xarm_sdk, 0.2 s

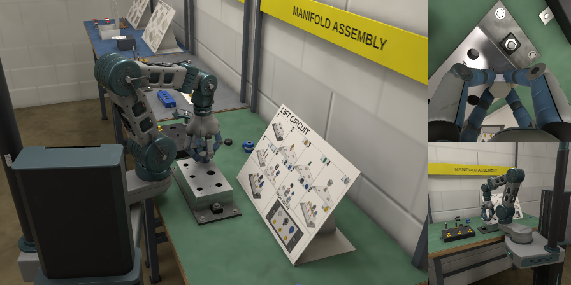R 248 -306 990, 0 -1 -100, 32 -95 1, 26, tips 0 -22 157, 22 0 157, 0 23 157, -22 0 157. Base. Camera -922 -248 1701, 87 -7 -49, -7 -100 1
arm.set_servo_cartesian([247.7, -305.8, 990.1, 179.7, 0.1, 18.9])
arm.set_gripper_position(135)
arm.move_thumb(0.0, -21.6, 156.7)
arm.move_index(22.1, 0.0, 156.7)
arm.move_middle(0.0, 22.9, 156.6)
arm.move_ring(-22.2, 0.0, 157.1)
base.move(0.0, 0.0, 0.0)

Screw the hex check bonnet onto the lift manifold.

arm.set_servo_cartesian([248.2, -305.0, 990.0, 180.0, 0.0, -11.1])
arm.set_gripper_position(55)
arm.move_thumb(0.0, -7.7, 149.8)
arm.move_index(-2.9, 1.0, 142.6)
arm.move_middle(1.0, -0.1, 143.6)
arm.move_ring(-0.3, 1.0, 145.2)
base.move(-0.1, 0.0, 0.0)
